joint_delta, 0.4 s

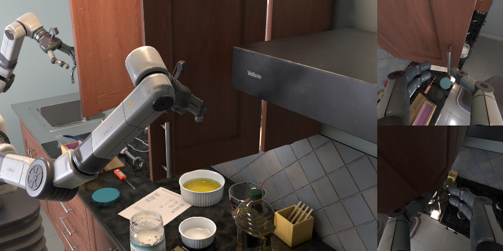R joints 107 76 -46 50 -88 107 -134, 454 -663 655, 67 34 -66, 44 -90 -1, 34, tips 0 -26 145, 12 26 147, -12 25 147. L joints 89 62 -33 131 109 -83 101, 406 154 627, 46 -62 -63, -86 -47 -16, 36, tips 0 28 145, 12 -26 146, -12 -26 146. Torso joints 420. Camera -96 -1521 1040, 50 78 -38, 84 -54 -1

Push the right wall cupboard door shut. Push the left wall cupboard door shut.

R476481464546564456526502t500498500i500501500m500501500 L425506421496359556584499t500499500i500500500m500500500
